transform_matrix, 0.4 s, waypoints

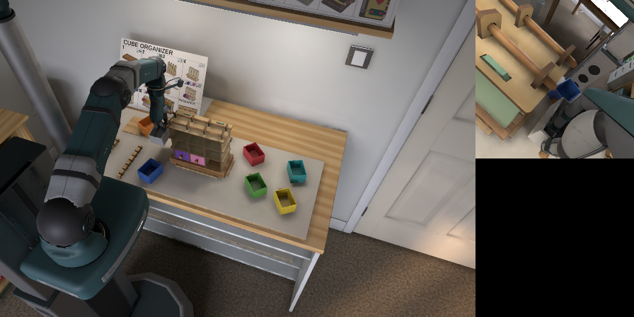R -41 599 142, 4 30 -95, 5 -95 -30, 0, tips 15 40 124, 20 54 125, 3 54 126. Base. Camera 534 -250 1108, -19 62 -76, 94 33 3
matrix: 0.998 0.055 0.044 -0.041 0.039 -0.953 0.300 0.599 0.058 -0.298 -0.953 0.142; gripper: 0.000; thumb: 0.015 0.040 0.124; index: 0.020 0.054 0.125; middle: 0.003 0.054 0.126
base: 0.000 0.000 0.000

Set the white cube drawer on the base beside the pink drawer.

matrix: 0.986 -0.081 0.147 -0.032 -0.122 -0.948 0.295 0.575 0.115 -0.309 -0.944 0.283; thumb: 0.016 0.056 0.118; index: 0.020 0.045 0.122; middle: 0.004 0.046 0.122
